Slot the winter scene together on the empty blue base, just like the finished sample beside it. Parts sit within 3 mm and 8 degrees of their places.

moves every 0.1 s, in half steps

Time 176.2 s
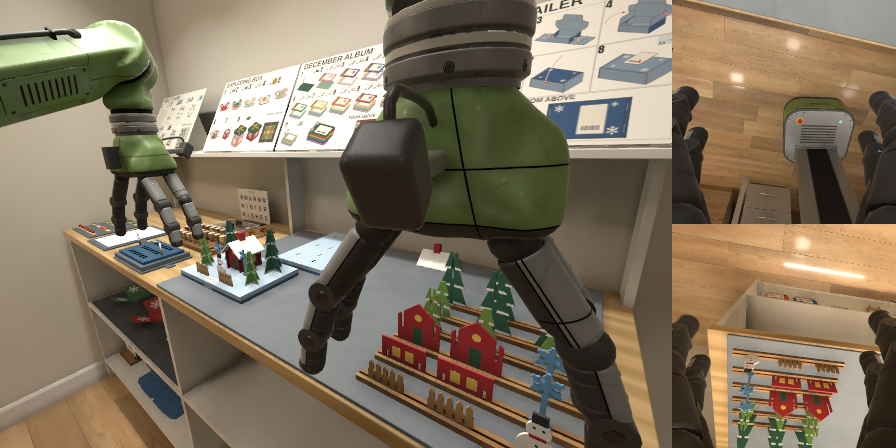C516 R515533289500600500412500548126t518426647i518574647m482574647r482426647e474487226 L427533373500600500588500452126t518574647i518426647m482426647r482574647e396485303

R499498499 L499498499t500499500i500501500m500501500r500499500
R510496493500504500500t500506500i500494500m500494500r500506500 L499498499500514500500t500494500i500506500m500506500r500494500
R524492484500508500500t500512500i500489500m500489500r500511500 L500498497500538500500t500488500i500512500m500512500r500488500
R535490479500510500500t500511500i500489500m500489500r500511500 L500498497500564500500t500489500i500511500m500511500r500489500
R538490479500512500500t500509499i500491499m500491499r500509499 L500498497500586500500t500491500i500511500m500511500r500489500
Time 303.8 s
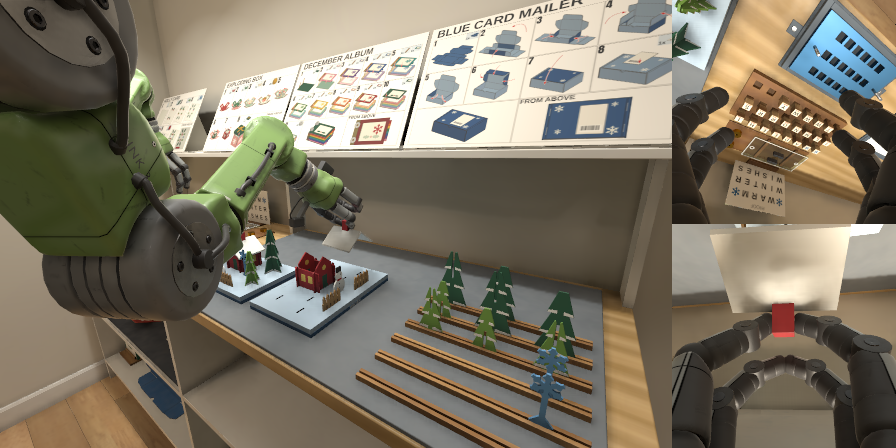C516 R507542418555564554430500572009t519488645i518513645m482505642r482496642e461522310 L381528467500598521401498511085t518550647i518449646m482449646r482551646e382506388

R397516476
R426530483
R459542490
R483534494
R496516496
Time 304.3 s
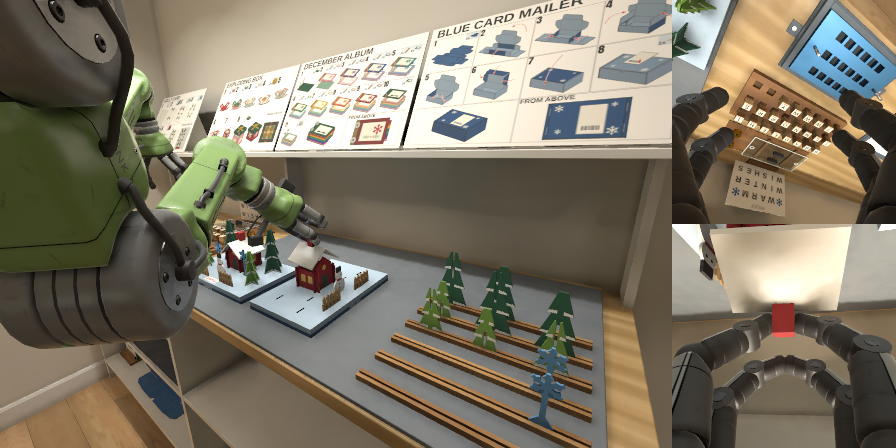C516 R488549414555564553430500572009t519488645i518513645m482505642r482496642e459523305 L381528467500598521401498511085t518550647i518449646m482449646r482551646e382506388

hold
R500500497
hold
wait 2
R501508499500494500500
R503514500499488499500
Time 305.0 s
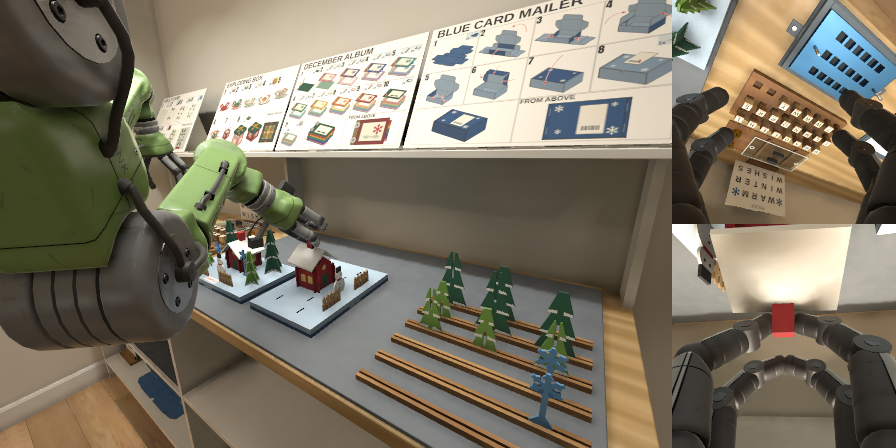C516 R488550414555564554430500571009t519488645i518513645m482505642r482496642e460523304 L381528467500598521401498511085t518550647i518449646m482449646r482551646e382506388

R503516497499488499500
R503512497
R500508497500496500500
R499506499t499523488i501467481m500474483r500526484
Rt500508497i500487496m500490496r500510496
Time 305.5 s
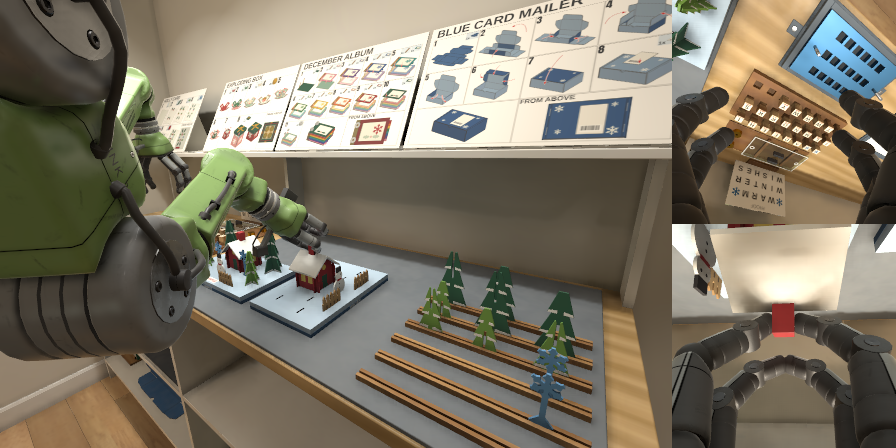C516 R488554414551564557425501566009t519488645i518513645m482505642r482496642e460523302 L381528467500598521401498511085t518550647i518449646m482449646r482551646e382506388

Rt500499500i500500501m500500501r500501500
Ri500501500m500501500r500499500
Rt500499499i500501499m500501499r500499499
Rt500499500i500502499m500501499r500499499
Rt500494500i500505500m500507500r500493500
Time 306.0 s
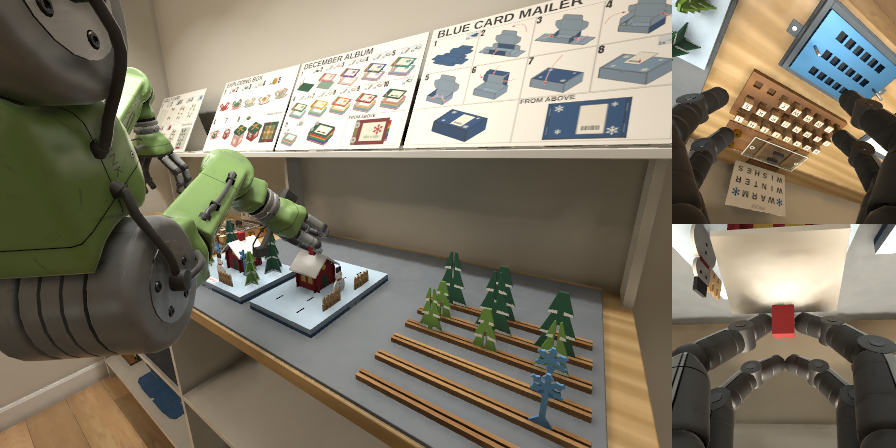C516 R488555414551564557425501566015t519485645i518516645m482508643r482493643e460523302 L381528467500598521401498511085t518550647i518449646m482449646r482551646e382506388

Rt500491501i500508501m500511502r500488502
Rt500494501i500506501m500512503r500487503
Rm500509503r500490503
Rm500506502
Ri500501501r500497501
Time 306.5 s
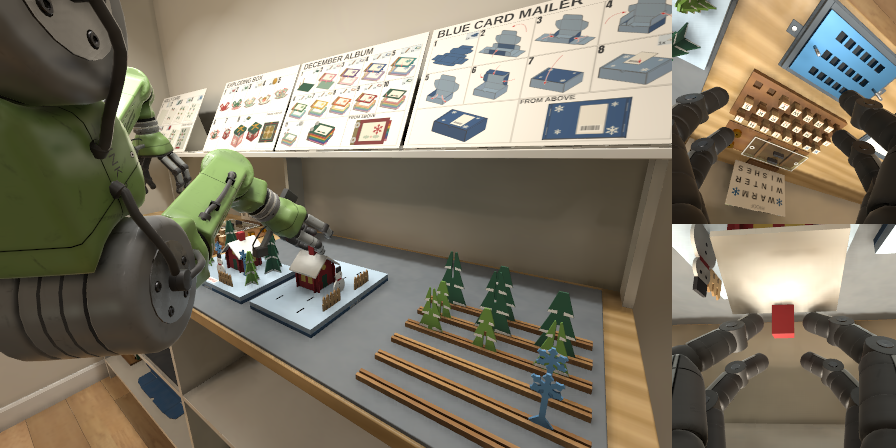C516 R488555414551564557425501566029t519477646i518523646m482522646r482478646e460523302 L381528467500598521401498511085t518550647i518449646m482449646r482551646e382506388

R500496497t500499501
R493480490
R487466479t500502500i500497500m500497500r500502500
R501462467492494497500t500506500i500495500m500495500r500504501
R520466458482488496500i500495500m500495500
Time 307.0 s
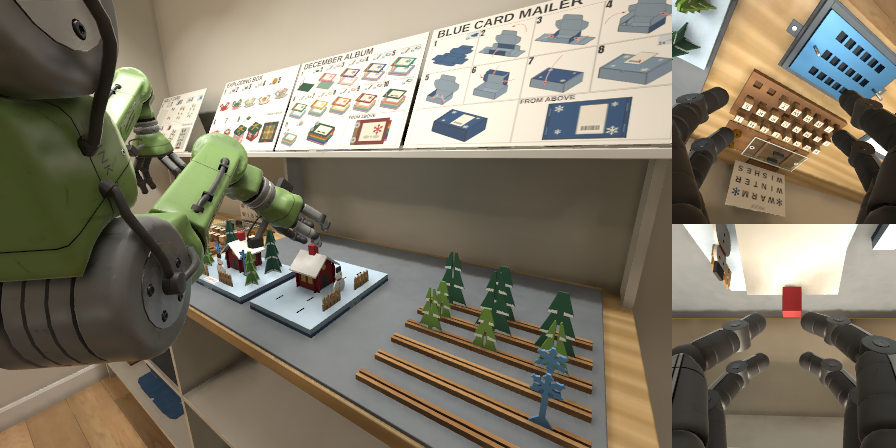C516 R488548410550566556423505563024t519480647i518520647m482520647r482480647e460523299 L381528467500598521401498511085t518550647i518449646m482449646r482551646e382506388

R535476450476482496500t500505500i500495500m500495500r500505500
R545488446475480494500t500501500i500498500m500499500r500502500
R551494443473478496500t500509496i500487495m500487495r500514495
R551496443473478496500t500502500i500497500m500498500r500503500
R549498442473476496500t500506498i500491497m500491497r500509497
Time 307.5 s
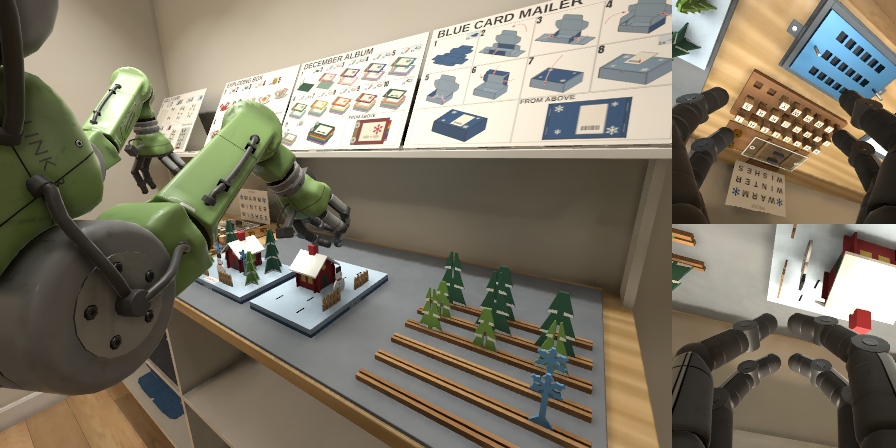C516 R500546395542577548412521543008t519487645i518512645m482512645r482489645e459521293 L382528467500598521401498511085t518550647i518449646m482449646r482551646e382506388

R549498442473476496500t500513495i500482492m500482492r500518492
R549498442473476496500t500498501i500503501m500503501r500497501
R549498442475474497500i500509504m500508504
R551498441475472497500r500492503
R552498442475472497500
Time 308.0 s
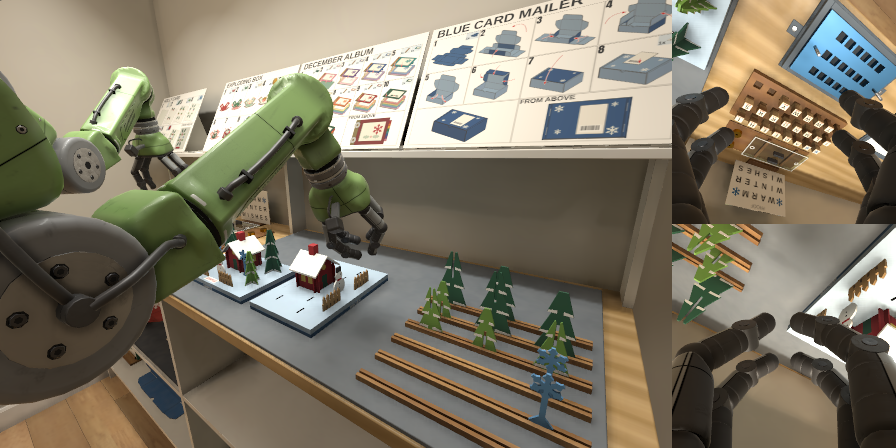C516 R513546380533586539406530514011t519486646i518513646m482513647r482487646e457519293 L381528467500598521401498511085t518550647i518449646m482449646r482551646e382506388

R549500442476474499500
R549500442475472500500m500501500
R549498442476472501500
R551498443477472500500
R551500443477470500500
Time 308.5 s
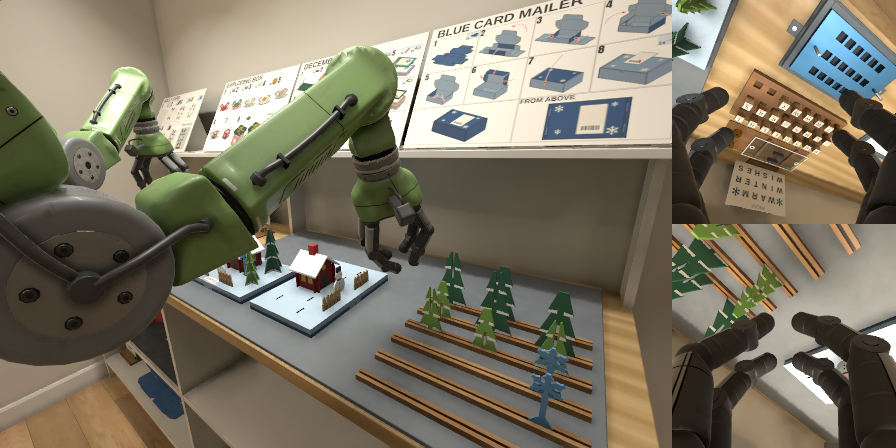C516 R526546365524593528406529483012t519486646i518514647m482514647r482486646e459517298 L381528467500598521401498511085t518550647i518449646m482449646r482551646e382506388

R551498443477470503500
R549498442479470504500
R551500441480470503500
R549502442482470504500
R548506443480468506500
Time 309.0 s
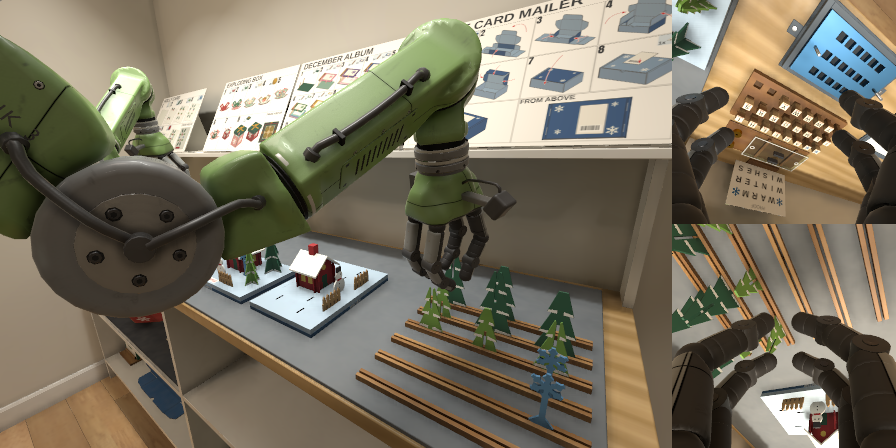C516 R539546349513598516414520453012t519486646i518514647m482514647r482486646e467513303 L382528467500598521401498511085t518550647i518449646m482449646r482551646e382506388

R548512443482468507500
R549518445482468507500
R548524446484468507500
R544528448484468507500
R538530453487470507500
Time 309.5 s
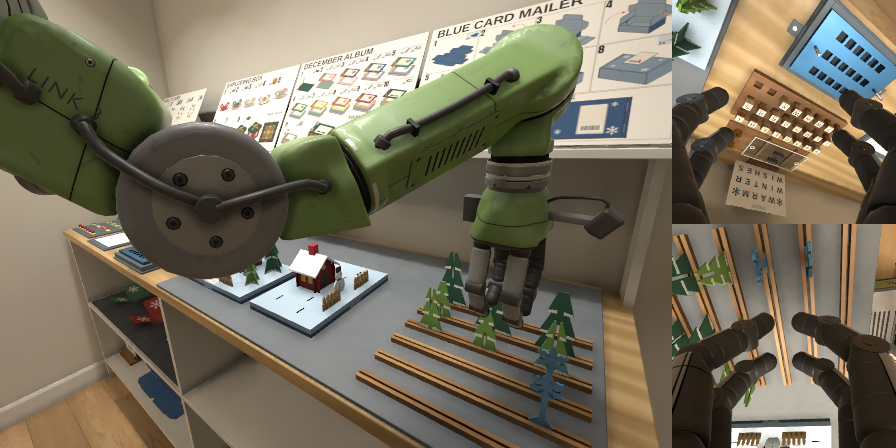C516 R551552336504600505429506430012t519486646i518514647m482514647r482486646e479508306 L382528467500598521401498511085t518550647i518449646m482449646r482551646e382506388

R531528463490476507500
R517516477493486504500
hold
R499498499
hold
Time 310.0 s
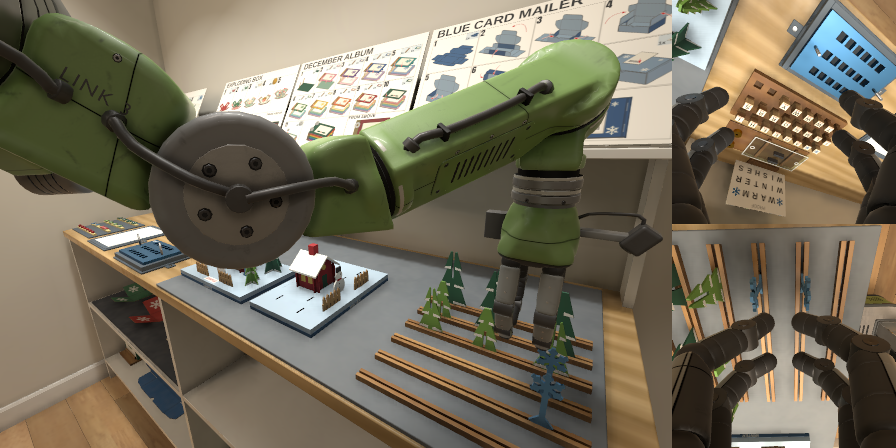C516 R555556331500600500438500422012t519486646i518514647m482514647r482486646e483507307 L382528467500598521401498511085t518550647i518449646m482449646r482551646e382506388

hold
hold
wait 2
R497500500
hold
R499498499
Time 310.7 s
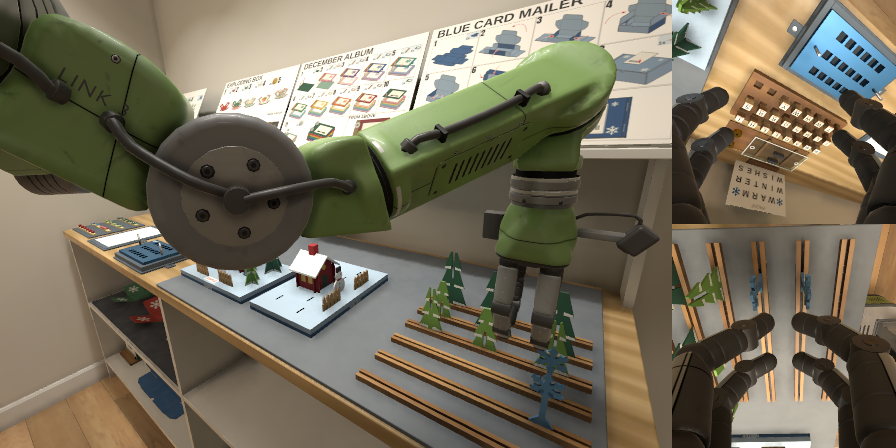C516 R555556331500600500438500422012t519486646i518514647m482514647r482486646e483507307 L382528467500598521401498511085t518550647i518449646m482449646r482551646e382506388

hold
R499502490
R494506475
R494516466
R494526469
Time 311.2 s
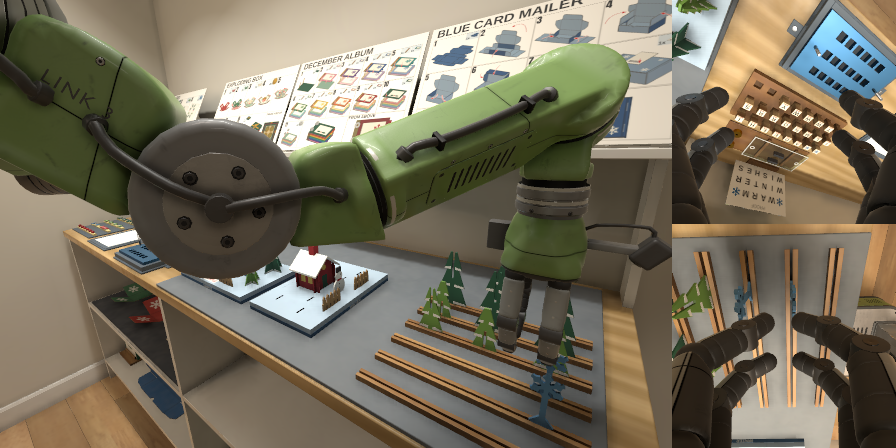C516 R554558327500600500438500422012t519486646i518514647m482514647r482486646e481508305 L382528467500598521401498511085t518550647i518449646m482449646r482551646e382506388

R496534479e487504493 Le500502500
R496538490
R497534497
R500526500
R500514500
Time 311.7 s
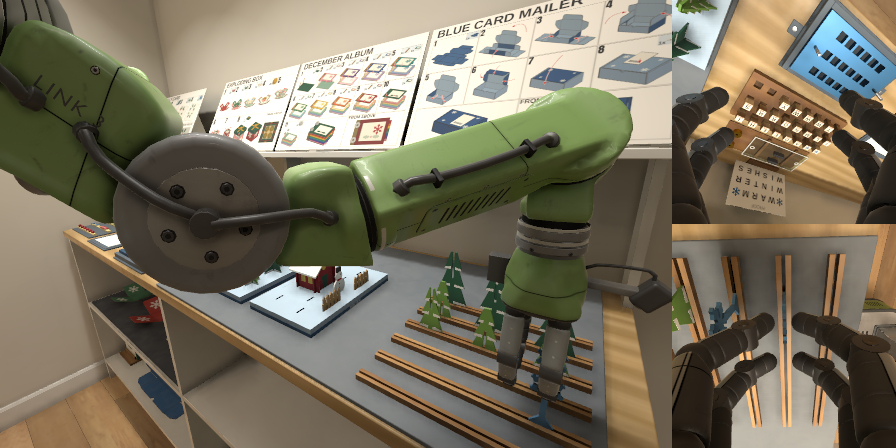C516 R554567325500600500438500422012t519486646i518514647m482514647r482486646e480510304 L382528467500598521401498511085t518550647i518449646m482449646r482551646e382507388

R499506499
hold
hold
Rt500504500i500495500m500495500r500505500
hold
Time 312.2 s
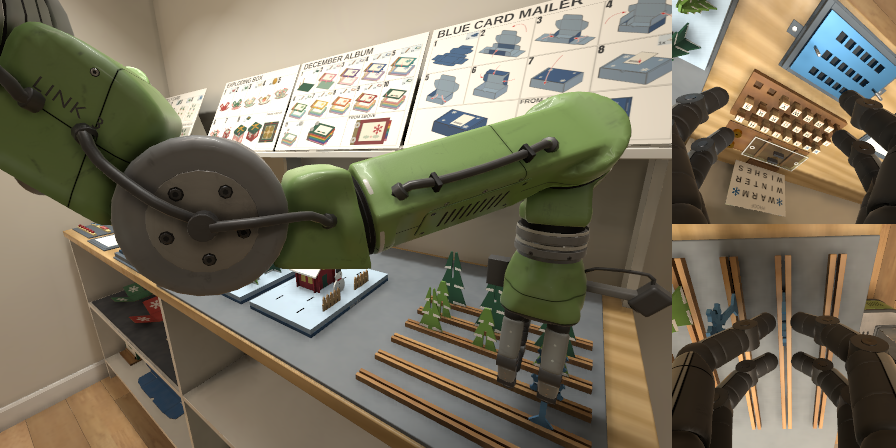C516 R554567325500600500438500422011t519487646i518513647m482514647r482487647e480510304 L382528467500598521401498511085t518550647i518449646m482449646r482551646e382507388

Rt500504500i500495500m500495500r500505500
Rt500504500i500495500m500494500r500505500
Rt500504500i500495500m500495500r500505500
Rt500505500m500495500r500505500
Rt500511495i500482491m500483491r500516492
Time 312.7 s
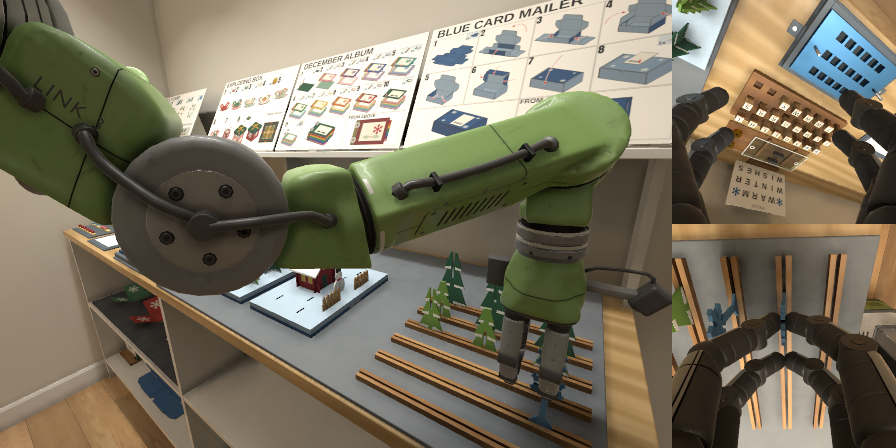C516 R554567325500600500438500422000t519492647i518508648m482506647r482493647e480510304 L382528467500598521401498511085t518550647i518449646m482449646r482551646e382507388

Rt500522486i500466477m500468477r500532478
Rt500530478i500456463m500458464r500542465
Ri500457465m500459466r500541466
Rt500530480i500457465m500459466r500541466
hold
R499496499
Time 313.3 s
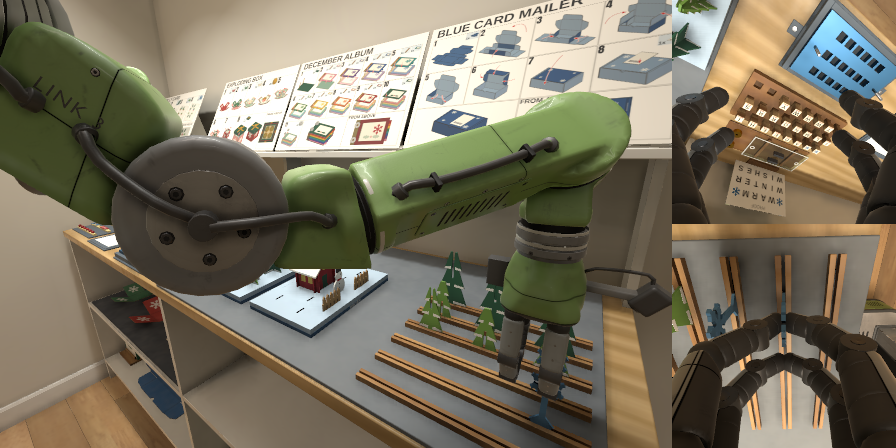C516 R554567325500600500438500422000t519494645i518506646m482504645r482495646e480510304 L382528467500598521401498511085t518550647i518449646m482449646r482551646e382507388

R499490499
R499476499
R500458500500506500500
R494442508501516501500
R484432527501526501500
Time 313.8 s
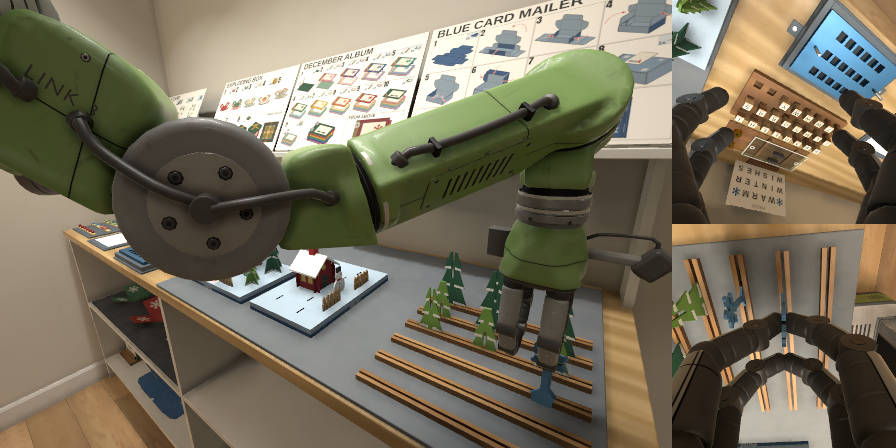C516 R553557326500600500432500427000t519494645i518506646m482504645r482495646e480508305 L382528467500598521401498511085t518550647i518449646m482449646r482551646e382507388

R475440548503532503500
R466460568501536504500
R461480579501536504500
R459492584501536504500
R458500582501536504500
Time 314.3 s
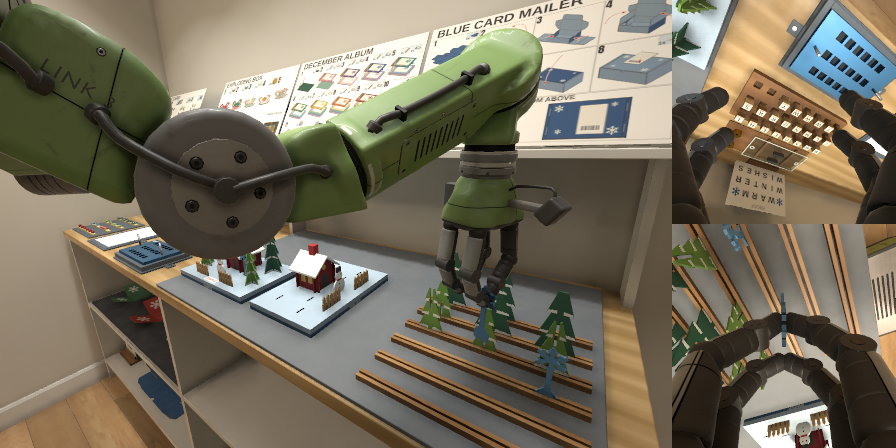C516 R543550346498600502412499453000t519494645i518506646m482504645r482495646e479506309 L382528467500598521401498511085t518550647i518449646m482449646r482551646e382507388

R458500582501536504500
R458500582503536506500
R458498582503536506500
R458498582501536504500
R459498584501536504500
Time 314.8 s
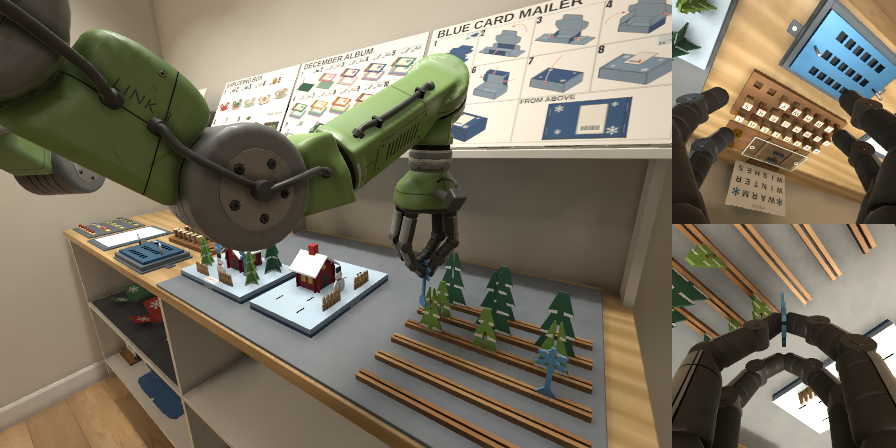C516 R532550369495600503401496485000t519494645i518506646m482504645r482495646e480508316 L382528467500598521401498511085t518550647i518449646m482449646r482551646e382507388

R459498584501536504500
R458500582501536504500
R459500581501536504500
R459498581503536506500
R461496582503536506500
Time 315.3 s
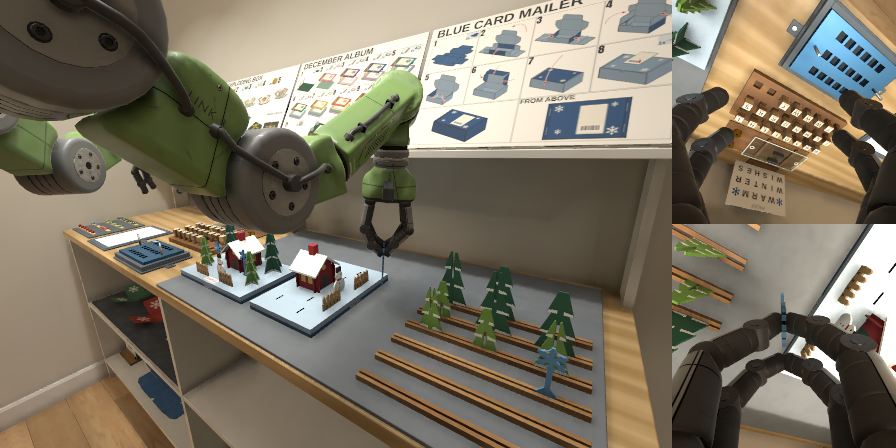C516 R521550391492600505402492518000t519494645i518506646m482504645r482495646e481509327 L382528467500598521401498511085t518550647i518449646m482449646r482551646e382507388

R459498581501536504500
R458498582501536504500
R458500582500536506500
R461510579500536506500
R465528572501536504500
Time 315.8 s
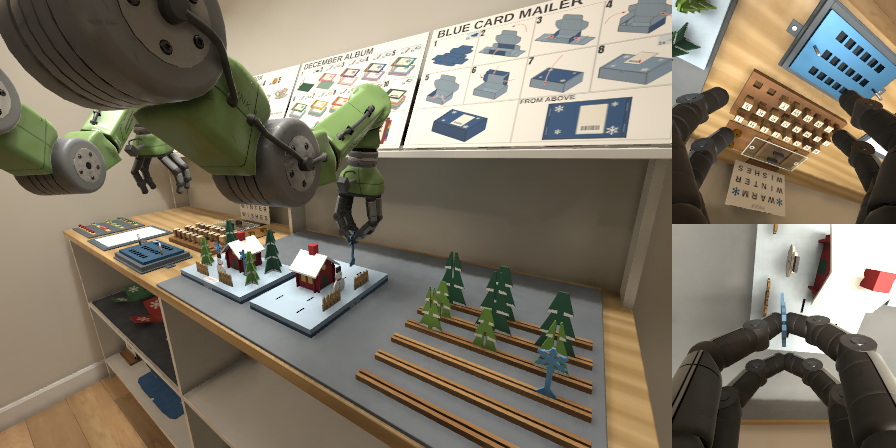C516 R510552414490599506414488549000t519494645i518506646m482504645r482495646e482506341 L381528467500598521401498511085t518550647i518449646m482449646r482551646e382507388

R473542555501532504500
R485546530501524504500
R497538508503514503500
R501522499
R501508496503502500500
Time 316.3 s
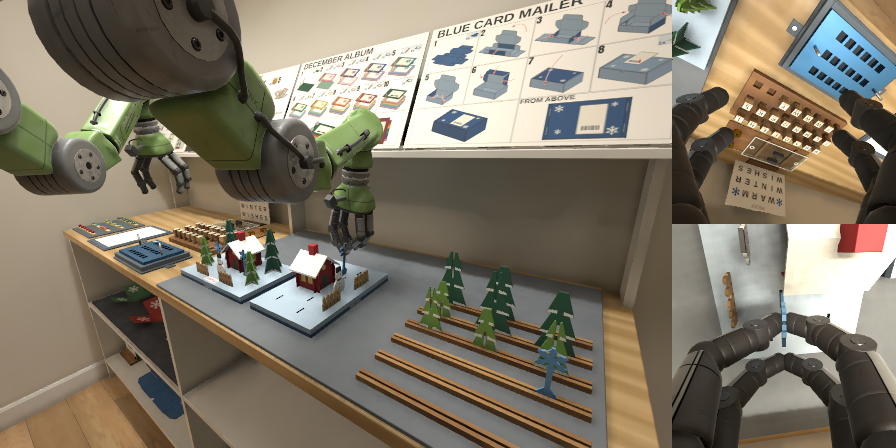C516 R507561420489599508422486562000t519494645i518506646m482504645r482495646e481506345 L381528467500598521401498511085t518550647i518449646m482449646r482551646e382507388

hold
hold
hold
Rt499529480i500456464
hold
R503498494
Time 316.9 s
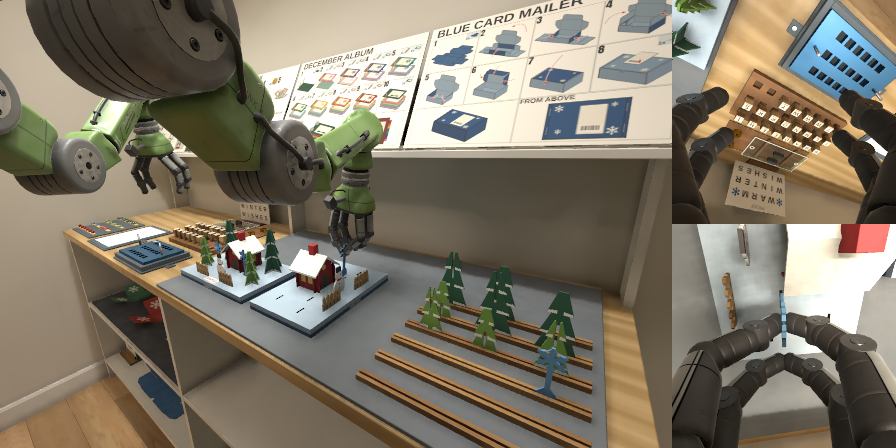C516 R507561420489599508423486562000t518494645i518506646m482504645r482495646e481506345 L381528467500598521401498511085t518550647i518449646m482449646r482551646e382507388

hold
hold
hold
R500506497501500504500
R500510500503498506500
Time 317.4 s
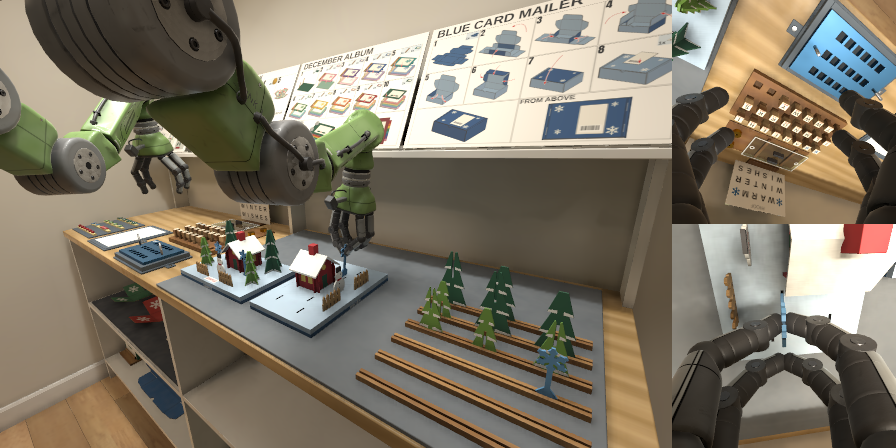C516 R507562420488599509423485562000t518494645i518506646m482504645r482495646e482506345 L381528467500598521401498511085t518550647i518449646m482449646r482551646e382507388

R501508499
R500504497501500501500
R500504497
R500504497
R501502496
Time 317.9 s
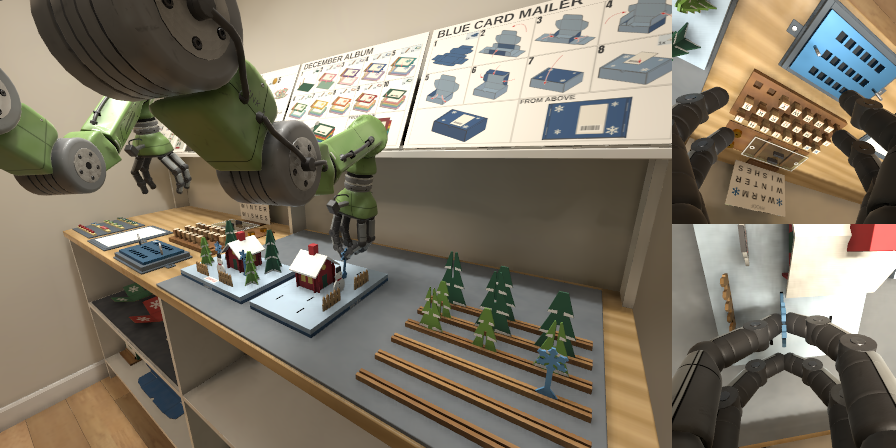C516 R507564420486599510423483561000t518494645i518506646m482504645r482495646e482507344 L381528467500598521401498511085t518550647i518449646m482449646r482551646e382507388

R504500493
R506500492
R508500491
R510502490
R510502490
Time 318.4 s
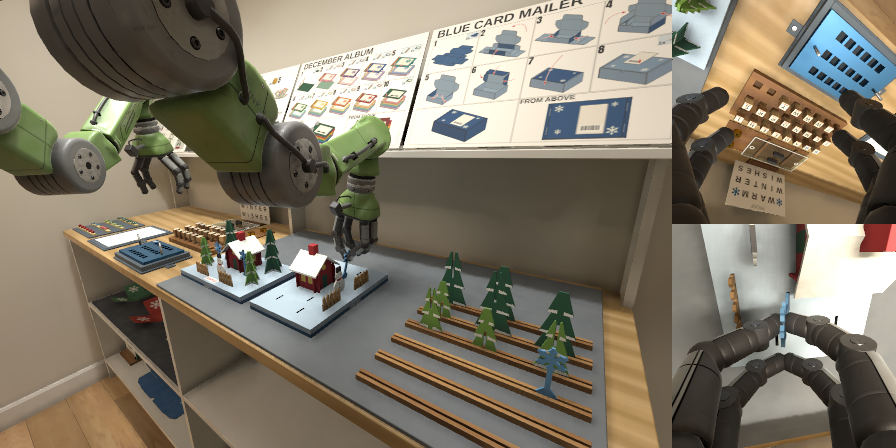C516 R508564419486599510423483561000t518494645i518506646m482504645r482495646e483507344 L381528467500598521401498511085t518550647i518449646m482449646r482551646e382507388

R506502492
R501502496
R496500501
R490498504499500499500
R483500511491500489500
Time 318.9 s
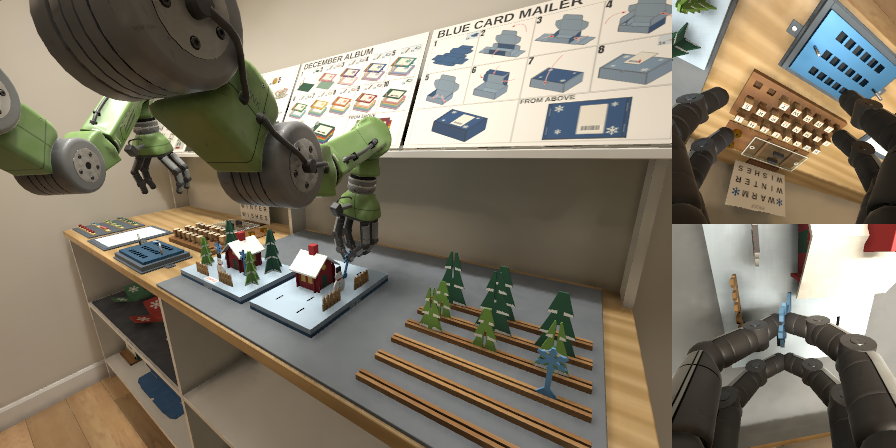C516 R509565419486599510423483561000t518494645i518506646m482504645r482495646e482507344 L381528467500598521401498511085t518550647i518449646m482449646r482551646e382507388

R479498516484498482500
R483498511489498486500
hold
hold
hold
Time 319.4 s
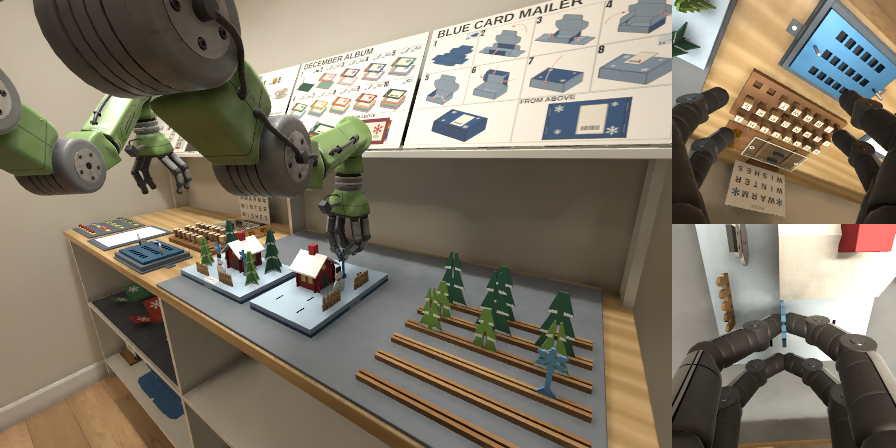C516 R505565421495600502421495562000t518494645i518506646m482504645r482495646e480505348 L381528467500598521401498511085t518550647i518449646m482449646r482551646e382507388

R500500497500502497500
R499504499500504494500
R497506500500504494500
R499508499t500523486i500464475m500467476r500533476
R500504497t500508496i500486494m500487494r500513494
